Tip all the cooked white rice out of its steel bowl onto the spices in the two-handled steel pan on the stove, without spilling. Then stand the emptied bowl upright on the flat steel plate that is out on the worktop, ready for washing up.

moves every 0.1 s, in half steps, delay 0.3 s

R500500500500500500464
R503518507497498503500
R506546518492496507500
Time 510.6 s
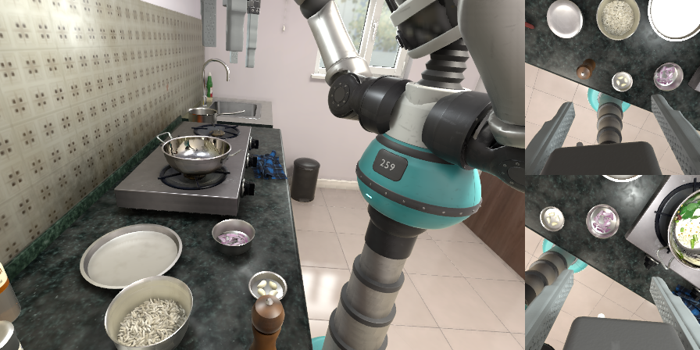C526 R490516416501600500454500589080e535477462 L488505344500600500455500589080e547476332

R506570522486494509500
R504586521483492513500e500604574
R499588512483492515500e496616565
R492582498485492513500e494604546
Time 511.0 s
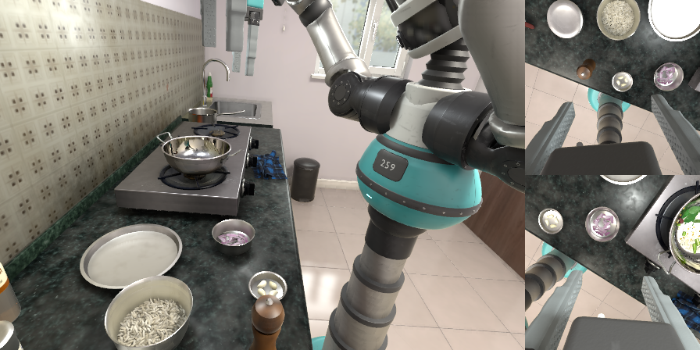C526 R491523418497600496452502588058e535482467 L488505344500600500455500589080e547476332

R488576489487492512500e515556526
R481578482487492514500e529532519
R474586470483492515500
R465588455480490516500
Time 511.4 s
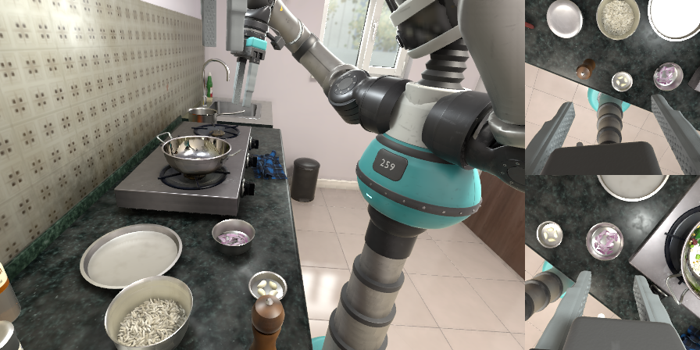C526 R490542419488598482446509584044e534505480 L488505344500600500455500589080e547476332

R457584446480490516500
R451576434480492516500
R448568427480492516500
R447562423483492515500
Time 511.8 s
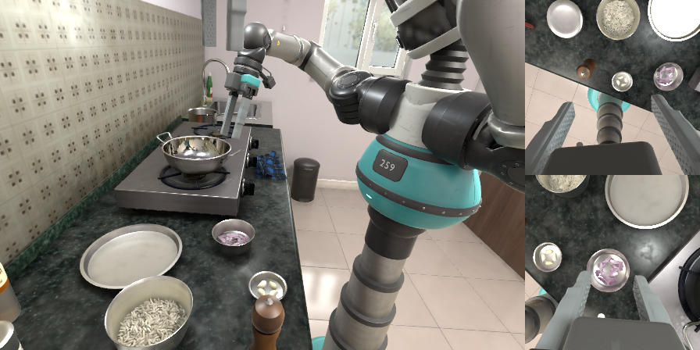C526 R484560412479592468440513579044e538511483 L488505344500600500455500589080e547476332

R445558423485494513500
R446556421488496510500
R446554421490498506500
R446554421495500505500
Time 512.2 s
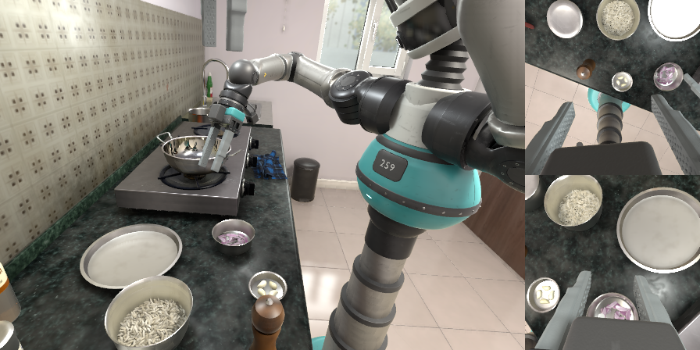C526 R473574395472584454433517572044e527519481 L488505344500600500455500589080e547476332

R447554423498500502500
R448554421
R450556422
R453560424e460554422
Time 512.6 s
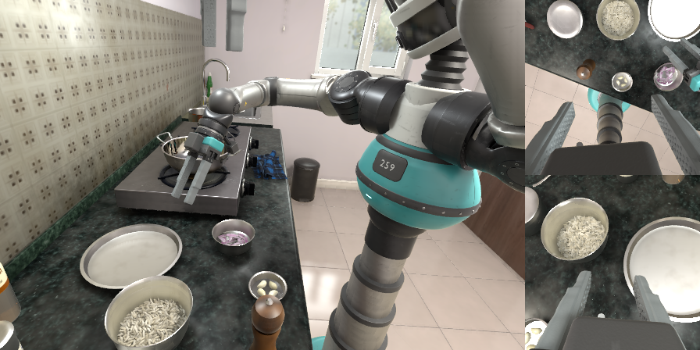C526 R462586377469580448430518569044e511537471 L488505344500600500455500589080e547476332

R456564431
R465562443
R476558458
R487540477
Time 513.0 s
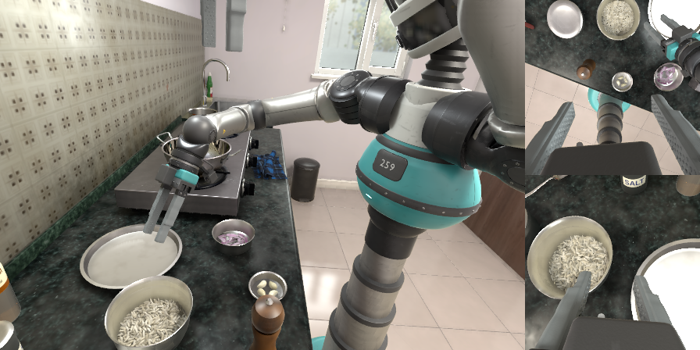C526 R451598360470580448430518569044e500553454 L488505344500600500455500589080e547476332

R495518493
hold
hold
R498502500
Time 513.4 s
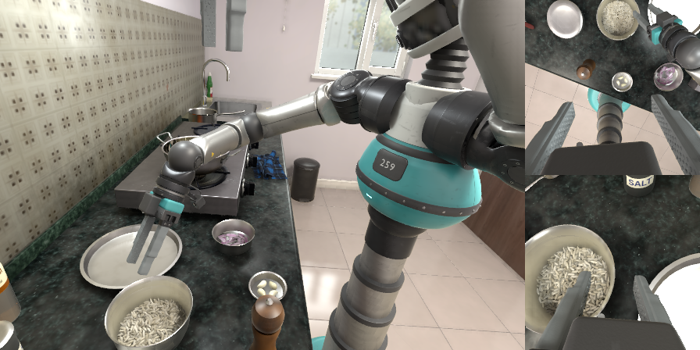C526 R446608352469580448430518569044e497560442 L488505344500600500455500589080e547476332

R497520493
R497540487
R496548483
R496546483
R497540485
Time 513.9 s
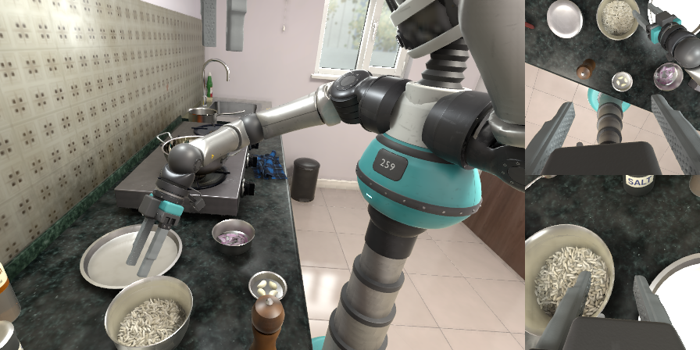C526 R446610351469580448430518569044e497561441 L488505344500600500455500589080e547476332

R497534487
R496526489
R495518493
hold
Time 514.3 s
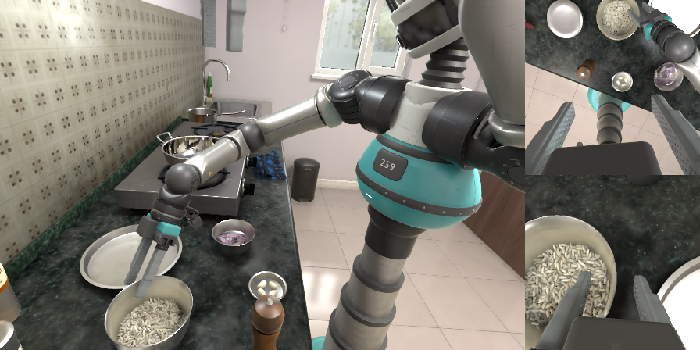C526 R445620348469580448430518569044e498565436 L488505344500600500455500589080e547476332

R500502500
hold
hold
R500500500500500500460
